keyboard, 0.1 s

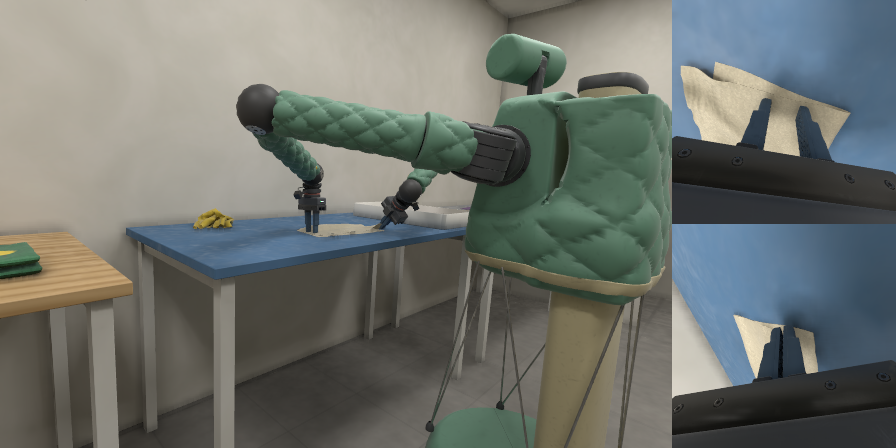R 201 218 1553, -40 73 56, 47 68 -56, 2. L -82 225 1409, 4 100 -3, -69 5 72, 30. Base. Camera 1040, 1 14 99, 100 -4 0

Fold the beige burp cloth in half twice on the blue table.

L> a2 w2
